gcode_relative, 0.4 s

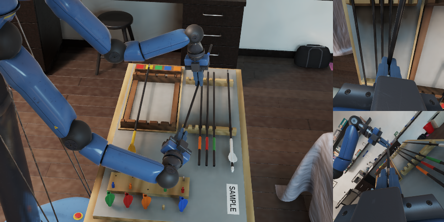R 589 -43 175, 15 99 0, 79 -12 -60, 8. L 641 299 174, 15 -2 -99, -98 15 -15, 8. Base. Camera 626 -1285 1229, -6 79 -61, 100 9 1

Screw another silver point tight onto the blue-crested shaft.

T1 G91 G1 X-0.3 Y0.1 Z0.3 A9.1 B47.5 C3.6 S0.0
T2 G91 G1 X0.0 Y0.0 Z0.0 A0.0 B0.0 C0.0 S0.0
